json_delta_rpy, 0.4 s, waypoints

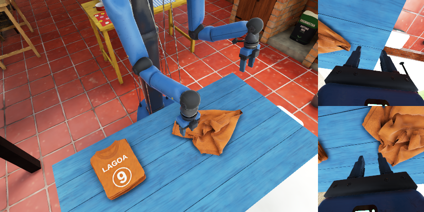R 543 -171 933, -1 0 -100, 0 100 0, 40. L 435 329 983, 17 0 -98, 0 100 0, 56. Base. Camera 863 -468 1676, -55 28 -79, 54 84 -7

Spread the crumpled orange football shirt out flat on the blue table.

{"right": {"position": {"x": 7.7, "y": 22.5, "z": -35.5}, "rotation": {"roll": -0.3, "pitch": -0.4, "yaw": -6.0}}, "left": {"position": {"x": 26.0, "y": -46.0, "z": -13.6}, "rotation": {"roll": 0.5, "pitch": 1.9, "yaw": -3.8}, "grip": 0.56}}
